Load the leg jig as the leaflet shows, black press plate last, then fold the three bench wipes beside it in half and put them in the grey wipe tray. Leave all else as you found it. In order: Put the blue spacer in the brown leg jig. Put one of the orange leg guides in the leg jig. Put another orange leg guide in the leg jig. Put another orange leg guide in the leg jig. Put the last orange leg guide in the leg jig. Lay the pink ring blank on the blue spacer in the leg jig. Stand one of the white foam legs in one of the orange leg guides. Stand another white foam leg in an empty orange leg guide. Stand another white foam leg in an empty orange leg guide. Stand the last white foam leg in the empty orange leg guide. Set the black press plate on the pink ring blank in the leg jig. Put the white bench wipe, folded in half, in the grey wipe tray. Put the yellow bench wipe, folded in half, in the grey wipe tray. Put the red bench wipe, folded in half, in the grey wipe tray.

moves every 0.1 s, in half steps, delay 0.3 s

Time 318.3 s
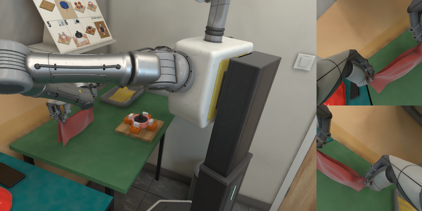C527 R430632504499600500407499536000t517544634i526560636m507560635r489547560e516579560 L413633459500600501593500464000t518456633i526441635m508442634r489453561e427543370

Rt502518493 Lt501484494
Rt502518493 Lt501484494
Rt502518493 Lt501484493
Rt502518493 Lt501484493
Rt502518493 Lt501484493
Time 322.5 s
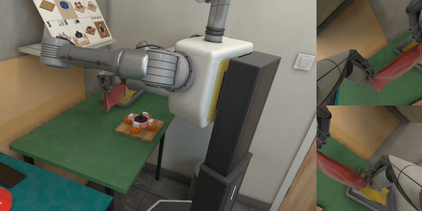C527 R462624573499600500406500534000t517544634i526560636m507560635r489547560e570564597 L446624527500600500594500466000t518456633i526441635m508442634r489453561e421555446

Rt502518493 Lt501484493
Rt502518493 Lt501484494
Rt502518493 Lt501484494
Rt502518493 Lt501484494
Rt502518493 Lt501484494
Rt502518493 Lt501484494
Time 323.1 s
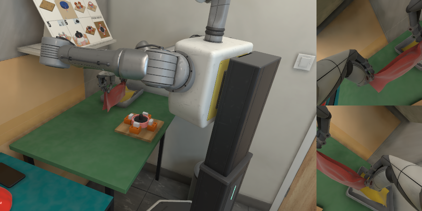C527 R462624573499600500406500534000t517544634i526560636m507560635r489547560e570564597 L446624527500600500594500466000t518456633i526441635m508442634r489453561e420555446

Rt502518493 Lt501484494
Rt502518493 Lt501484493
Rt502518493 Lt501484493
R501498497t502518493e498520497 Lt501484493
Rt502518493e502562489 Lt501484494
Rt502518493e501590480 Lt501484494
Rt502518493e500596474 Lt501484494
Rt502518493e495598467 Lt501484494
Rt502518493e490598459 Lt501484494
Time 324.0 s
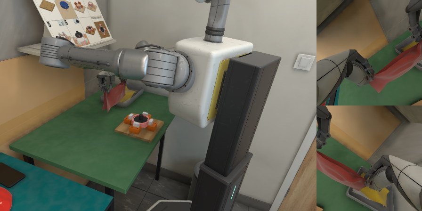C527 R462624572500600499406500534000t517544634i526560636m507560635r489547560e570570596 L446624527500600500594500466000t518456633i526441635m508442634r489453561e420555446

Rt502518493e484596450 Lt501484494
Rt502518493e480594444 Lt501484493
Rt502518493e473590437 Lt501484493
Rt502518493e475568447 Lt501484493
Rt502518493 Lt501484494
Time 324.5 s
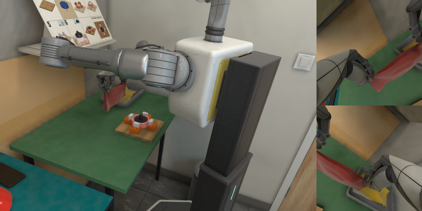C527 R462624573499600499406500534000t517544634i526560636m507560635r489547560e570596586 L446624527500600500594500466000t518456633i526441635m508442634r489453561e420555446

Rt502518493 Lt501484494
Rt502518493 Lt501484494
Rt502518493 Lt501484494
Rt502518493 Lt501484494
Rt502518493 Lt501484494
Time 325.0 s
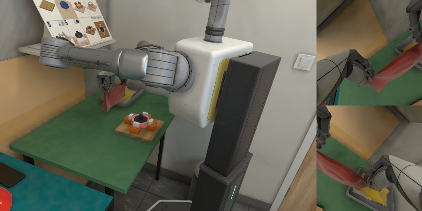C527 R462624572499600499406500534000t517544634i526560636m507560635r489547560e566610577 L446624527500600500594500466000t518456633i526441635m508442634r489453561e420555446

R502498499t502518493 Lt501484493
R507498507t502518493 L505498508t501484493
R512498518t502518493 L512498518t501484493
R520496530t502518493 L520496530t501484494e513500535
R524496537t502518493 L523496540t501484494m499508496e518496546
R526494543t502518493 L527496545t501484494
R529496548502500499500t502518493 L528496546500498500500t501484494
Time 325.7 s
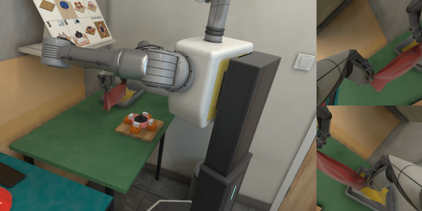C527 R463624574499600500406500534000t517544634i526560636m507560635r489547560e568609577 L446624528500600500594500466000t518456633i526441635m508442634r489453561e421555448

R530494550t502518493 L529494548t501484494
R531496547t502518493 L531496547t501484494
R531496547t502518493 L531496547t501484493
R531498547t502518493 L531498547t501484493e531502547
R532500546t502518493 L532500546t501484493e532504546
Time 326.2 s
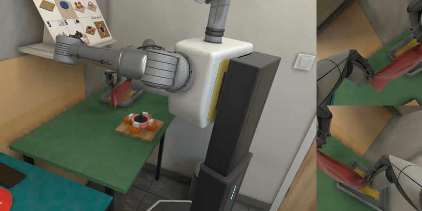C527 R470623587500600500406500534000t517544634i526560636m507560635r489547560e576607581 L454623541500600500594500467000t518456633i526441635m508442634r489453561e427556461

R534500545t502518493 L534500545t501484494e534506545
R536502544t502518493 L536502544t501484494e536510544
R536502544t502518493 L537504543t501484494e537510543
R538506540t502518493 L538506540t501484494e539510541
R538504540t502518493 L538506540t501484494e540510539
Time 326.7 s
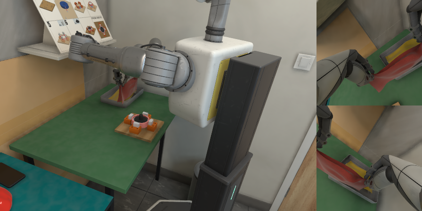C527 R479624600500600500406500534000t517544634i526560636m507560635r489547560e585604584 L462624555500600499594500467000t518456633i526441635m508442634r489453561e436557474

R540508539t502518493 L538506540t501484494e542512539
R538508540t502518493 L538508540t501484493e543512536
R535506535t502518493 L535506535t501484493e541510533
R529504529t502518493 L530504528t501484493e535506528
R521502522t502518493 L523504521t501484494e528504520
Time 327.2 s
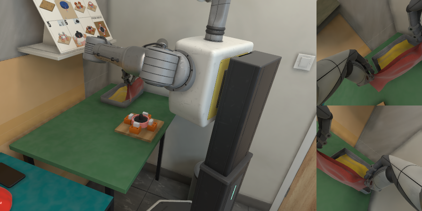C527 R489626612500600500406500534000t517544634i526560636m507560635r489547560e595601585 L473626567500600499594500467000t518456633i526441635m508442634r489453561e447559486

R517500515502498499500t502518493 L516502513t501484494
R509498506t502518493 L509498506t501484494
R504500499500500500500t502518493 Lt501484494
R501498497t502518493 L501498497502500499500t501484494
Rt502518493 Lt501484494
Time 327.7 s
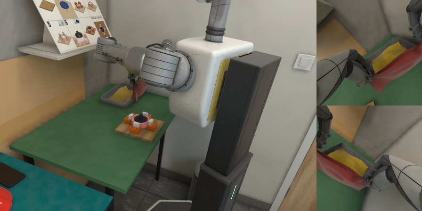C527 R496627620500600501406500533000t517544634i526560636m507560635r489547560e601599586 L480628575500600499594500467000t518456633i526441635m508442634r489453561e455560492

Rt502518493 Lt501484493
Rt502518493 Lt501484493
Rt502518493 Lt501484493
Rt502518493 Lt501484494
Rt502518493 Lt501484494
Rt502518493 Lt501484494
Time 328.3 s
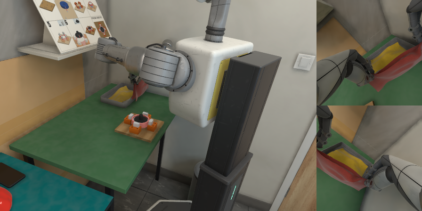C527 R497627621500600500406500533000t517544634i526560636m507560635r489547560e601599586 L480628575500600500594500467000t518456633i526441635m508442634r489453561e456561493

R501500497t502518493 L499500498t501484494
R499506498t502518493 L496508498t501484494
R496516498t502518493 L496516498t501484494
R494522499t502518493 L496522498t501484493
R493526500t502518493 L494526499t501484493
R490528499t502518493 L491530501t501484493
R487528502t502518493 L485528503t501484494
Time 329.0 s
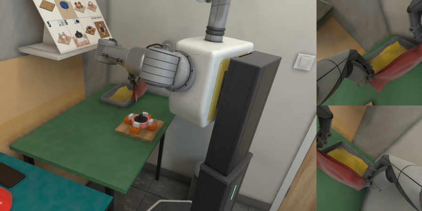C527 R496630621500600500406500533000t517544634i526560636m507560635r489547560e601600586 L480630575500600500594500467000t518456633i526441635m508442634r489453561e456562493

R479524504t502518493 L479524504t501484494
R473518506t502518493 L473520506t501484494
R471514507t502518493 L470514505t501484494
R469508508t502518493 L468508506t501484494e500502500
R468506509t502518493 L467506507t501484494e500502500
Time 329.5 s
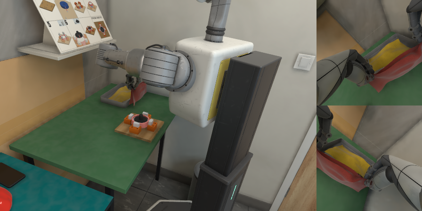C527 R492638622500600500406500533000t517544634i526560636m507560635r489547560e597604584 L476638577500600500594500467000t518456633i526441635m508442634r489453561e456567492

R469508508t502518493 L468508509t501484493e503506501
R469508508t502518493 L469510508t501484493e503506501
R469508508t502518493 L469508508t501484493
R468508506t502518493 L468510506t501484494
R469510508t502518493 L468510506t501484494
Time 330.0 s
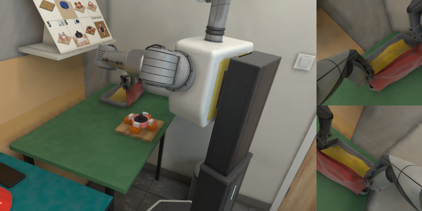C527 R483641626500600500406500533000t517544634i526560636m507560635r489547560e588604584 L467641580500600500594500467000t518456633i526441635m508442634r489453561e456568491

R469510508t502518493 L469512508t501484494
R471510507t502518493 L471510507t501484494
R476508506t502518493 L476508506t501484494
R481508503t502518493 L481506503t501484494
R485504503t502518493 L487504502t501484493
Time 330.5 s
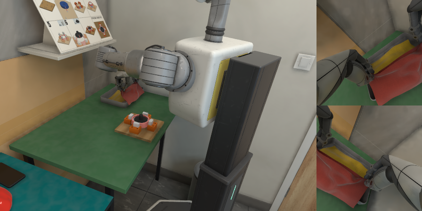C527 R475645629500600500406500533000t517544634i526560636m507560635r489547560e579604584 L458645583500600500594500467000t518456633i526441635m508442634r489453561e456570491

R490502499t502518493 L490502499t501484493
Rt502518493 L496500498t501484493
Rt502518493 Lt501484494
R501496497t502518493 Lt501484494
Rt502518493 Lt501484494
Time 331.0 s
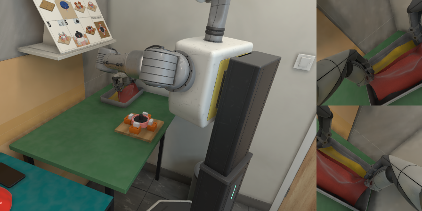C527 R470647630500600500406500533000t517544634i526560636m507560635r489547560e573603583 L454647584500600500594500467000t518456633i526441635m508442634r489453561e457571491

Rt502518493 Lt501484494
Rt502518493 Lt501484494
R501496497t502518493 Lt501484494
Rt502518493 Lt501484493
Rt502518493 Lt501484493
Rt502518493 Lt501484493
Rt502518493 Lt501484494
Rt502518493 Lt501484494
R496498498t502518493 L496500498t501484494
R493502497t502518493 L493502500t501484494
R492504498t502518493 L493504500t501484494
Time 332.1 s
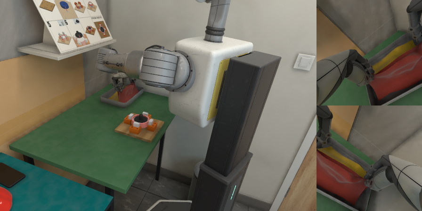C527 R470647630500600500406500533000t517544634i526560636m507560635r489547560e573603583 L454647584500600500594500467000t518456633i526441635m508442634r489453561e457571491

R491502501t502518492 L493504500t501484494
R491502501t502518493 L490504499t501484493
R493504500t502518493 L490504499t501484493
R493504500t502518493 L492504498t501484493
R492504498t502518493 L492504498t501484494
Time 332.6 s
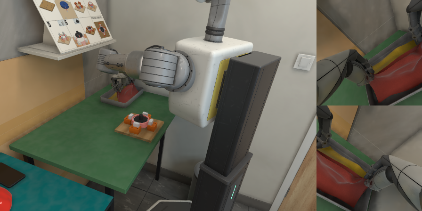C527 R468648631500600500406500533000t517544634i526560636m507560635r489547560e570603582 L452648585500600500594500467000t518456633i526441635m508442634r489453561e457572491

R492504498t502518493 L491504501t501484494i498509497
R491502501t502518493 L491502501t501484494
R491502501t502518493 L492502498t501484494
R493504500t502518493 L492504498t501483493
R493504500t502518493 L492504498t501483493m498509496
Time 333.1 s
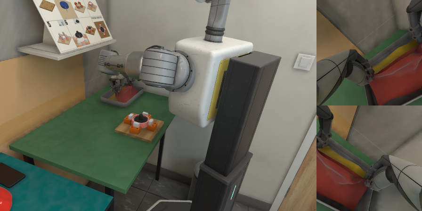C527 R466650632500600500406500533000t517544634i526560636m507560635r489547560e567603582 L449650586500600500594500467000t518456633i526441635m508442634r489453561e458574492

R492504498t502518493 L493504500t501483493i497509496
R492504498t502518493 L493504500t501483493
R493502500t502518493 L492504498t501483493m500508496
R491502501t502518493 L492504498t501483493
R491504501t502518493 L493506500t501483493
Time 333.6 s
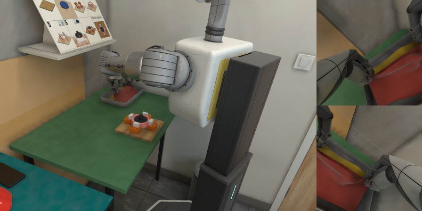C527 R463652632500600500406500533000t517544634i526560636m507560635r489547560e564602581 L447652587500600500594500467000t518456633i526441635m506443634r489453561e459575492

R493504500t502518493 L493506500t501483493e514502507
R494504499t502518493 L492504498t501484493
R493504500t502518493 L492502498t501484493
R493504500t502518493 L492504498t501484493
R493504500t502518493 L493506500t501483494
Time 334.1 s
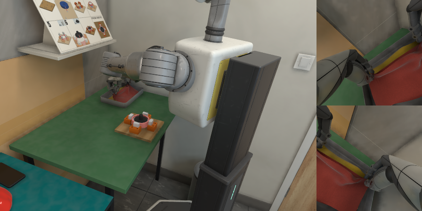C527 R461654633500600500406500533000t517544634i526560636m507560635r489547560e561602580 L445654588500600500594500467000t518456633i525441635m507443634r489453561e461576493

R493504500t502518493 L494506499t501483494
R492504498t502518493 L494504499t501483494
R493504497t502518493 L492504498t501484493
R494504499t502518493 L492504498t501484493
R493504500t502518493 L492504498t501484493
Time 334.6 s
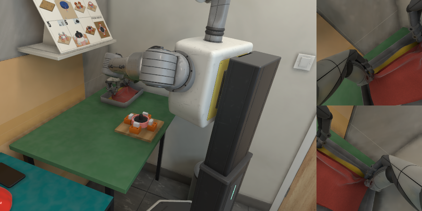C527 R459656634500600500406500533000t517544634i526560636m507560635r489547560e557601579 L443656589500600500594500467000t518456633i525441635m507443634r489453561e463577493

R493504500t502518493 L494504499t501483493
R494504499t502518493 L494504499t501483493
R494502499t502518493 L495502496t501483493
Rt502518493 L497500495t501483493
Rt502518493 Lt501483493
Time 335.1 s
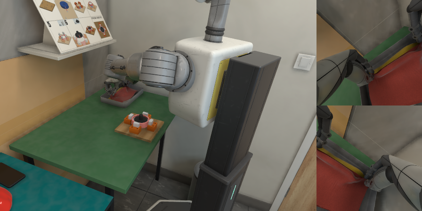C527 R457658635500600500406500533000t517544634i526560636m507560635r489547560e554600578 L440658589500600500594500467000t518456633i525441635m507443634r489453561e465579494

Rt502518493 Lt501483493
Rt502518493 Lt501483493
Rt502518493 Lt501483493
Rt502518493 Lt501483493
Rt502518493 L500496493t501483493
Rt502518493 Lt501483493
Rt502518493 Lt501483493
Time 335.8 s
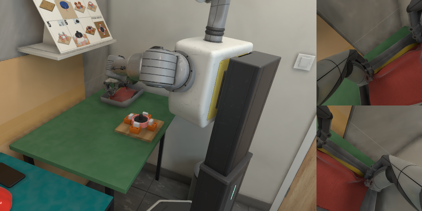C527 R456658635500600500406500533000t517544634i526560636m507560635r489547560e552600578 L440659590500600500594500467000t518456633i525441635m507443634r489453561e466580494

Rt502518493 L501496494t501483493
Rt502518493 Lt501483493
Rt502518493 Lt501483493
Rt502518493 Lt501483493
R499498496t501514494i498491496m499493497r500499501 L499498496t501487495i498508497m499505497r500501501
R498498497t500504498i499498498m500499499r500498505 L498498497t500497498i499501499m500498499r500502505
R496496498t499494500i500505499m500505500r500497510 L495498496t499507501i500494500m500492501r500503508
R494496499t498491501i500507500m500506501 L493496497t498510501i500493500m501491501r500501506
R492496498t498490501i500507501m500506501r500499506 L493496497t498510502i501493501m500492502r500501506
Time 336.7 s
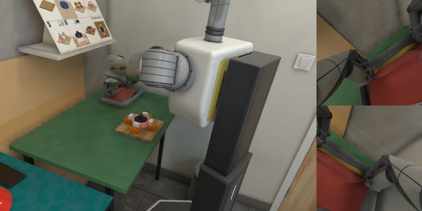C527 R456658635500600500406500533000t517543634i526560636m507560635r489547560e552600578 L439658589500600500594500467000t518456633i525441635m506443634r489454561e465579494

R490496499t499495501i500503501 L492496498t499505501i500497501m500497501
R490496499m500501500 L492496498
R492494498 L492496498
R492492498 L492494498
R493490500 L492490498
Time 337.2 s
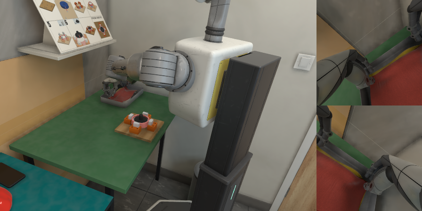C527 R454658636500600500406500533017t516534634i525567636m507567635r489543571e549598577 L437658590500600500594500467017t516466634i526433636m507433636r489457571e467580495

R494486499 L495486496e510492508
R498480497 L497482495e502486503
R503474493 L500472493
R509468492 L508468490
R513462491 L513462491
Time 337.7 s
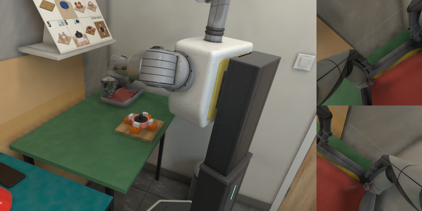C527 R451657637500600500406500533017t516534635i525567636m507567635r489543571e545595576 L435658591500600500594500467017t516466635i525433636m507433636r489457571e468579496

R518458491 L517458489
R520458490 L518458488
R520462490 L518462488
R514474493 L513474491
R506488494 L507488493
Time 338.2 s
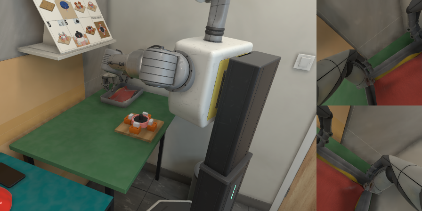C527 R453649636500600501406500533017t516534635i525567636m507567635r489543571e551596580 L437649590500600500594500467017t516466635i525433636m507433636r489457571e461572494

hold
hold
R511490491 L508490487t500499500i500501500
R522480483t500497500i500503500m500503500 L518480476t500502500i500497500m500497500e482482490
R531472475t499494500i500507500m500506500 L526470466t499506500i500494500m500494500
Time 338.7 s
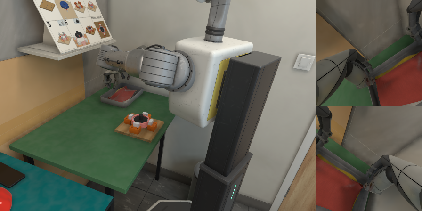C527 R456644635500600501406500533017t516534635i525567636m507567635r489543571e555596581 L440644589500600500594500467017t516466635i525433636m507433636r489457571e458568493

R535468470t499491500i500510500m500509500 L530464459t498509500i500490500m500491500
R540466467t498490500i500511500m500511500 L533462452t498511500i500489500m500490500
R542466465t498489500i500511500m500511500 L533462448t498511499i500489499m500489499
R543466463t498489500i500511500m500511500 L526464440t498511499i500489499m500489499e464470471
R543468460t498489499i500511500m500511500 L519466435t498511500i500489500m500489500
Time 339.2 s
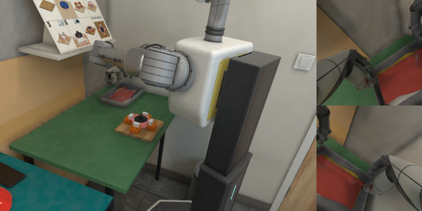C527 R462639631500600501406500533028t515528635i525573636m507573635r489543571e564599583 L445638583500600501594501467028t515471635i525427636m507427636r489457571e451563488

R541470454t498489499i500511500m500511500 L515470431t498511500i500489500m500489500
R540472452t498489500i500511500m500511500 L511474429t498511500i500489500m500489500
R540474452t498489500i500510500m500511500 L506478429t498511500i500489500m500489500
R539478450t498489500i500510500m500511500 L503480428t498511500i500489500m500489500e467480457
R538478449t498489499i500510499m500511499 L502480427t498511499i500491500m500489500
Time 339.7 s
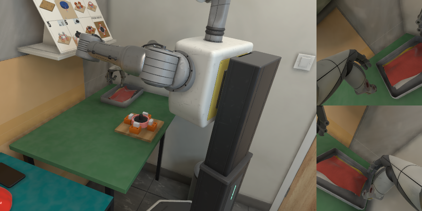C527 R473630621500600501406499534063t512512634i526591636m507591635r489543571e578602585 L451629567499600501594501467063t512488634i525409635m507410635r489457571e439556478

R538478449t498489499i500510499m500511500 L502480427t498510499i500490500m500489500
R538480449i500505500 L502482427t499508499i500495500m500492500
R538478449i500503500m500504500 L502480427i500496500
R538478449i500501500 L502480427e475480454
R538478449 L502480427
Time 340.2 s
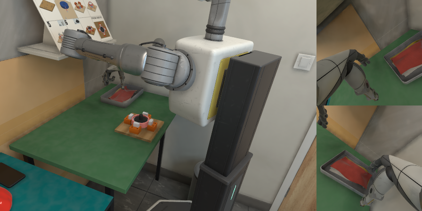C527 R484624608499600501406499533099t509493634i526608635m507609635r489543571e590603584 L452624548500600501594501467098t509506634i525391635m507392636r489457571e430551466

R538478449 L502480427
R537478450i500501500 L503480428
R533480455 L502484437
R528484463 L501486447
R521488470 L502490458
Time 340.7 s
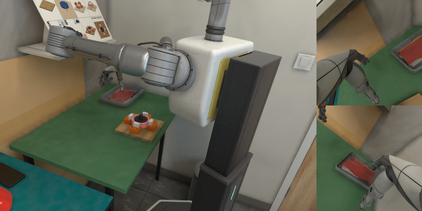C527 R494619595499600501406499534104t509490633i526612635m507613635r489543571e599604583 L453618529500600501594500467104t509510633i525388635m507387635r489457571e423547453

R515492479 L502492470
R507494488 L501496483
hold
hold
hold
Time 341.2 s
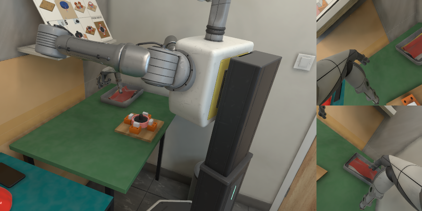C527 R501615586500600501406500533104t509490633i526611635m507613635r489543571e604604582 L453615517500600501594500467104t509510633i525388635m507387635r489457571e420545443

hold
hold
hold
L500498500
hold
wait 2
